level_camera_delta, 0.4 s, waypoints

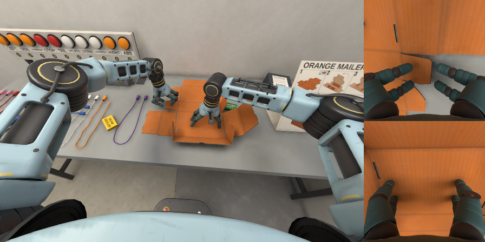R 117 487 358, 0 100 1, -100 0 7, 112, tips 18 -66 131, 19 66 131, -19 67 131, -19 -65 131. L -76 483 479, 21 98 -2, -98 21 6, 36, tips 19 26 110, 19 -26 111, -19 -26 111, -19 26 110. Base. Head 4 53. Camera 501, 0 80 60, 100 0 0

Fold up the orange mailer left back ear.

R501511500500500500490t500506503i500490504m500494502r500506502 L520517500501500501500t500500500i500500500m500500499r500500500 B500500500 E500500
